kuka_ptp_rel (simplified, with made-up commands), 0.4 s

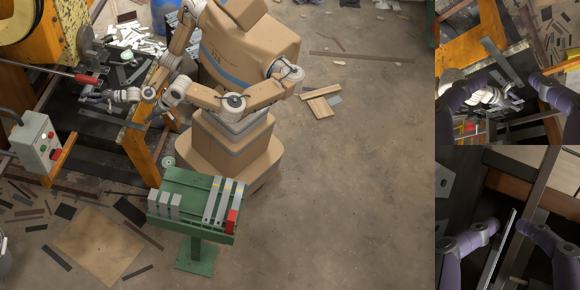R joints 25 6 -20 57 56 -7 3, 563 -460 29, 73 -67 -9, 27 17 95, 17, tips 0 -17 146, 0 17 147. L joints 98 -3 -81 67 -71 0 -14, 461 -65 175, 14 -45 -88, 99 12 10, 46, tips 0 32 146, 0 -31 147. Torso joints 322. Base. Camera 1111 885 1655, -42 -37 -83, -71 70 5

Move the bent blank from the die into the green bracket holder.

R: PTP_REL {A1 0.27, A2 0.08, A3 0.13, A4 -0.39, A5 -0.25, A6 0.05, A7 0.18}
R: GRIP(2.1)
R: SET_thumb({thumb_x 0.0, thumb_y 6.3, thumb_z 0.0})
R: SET_index({index_x 0.0, index_y -5.7, index_z 0.1})
L: GRIP(46.0)
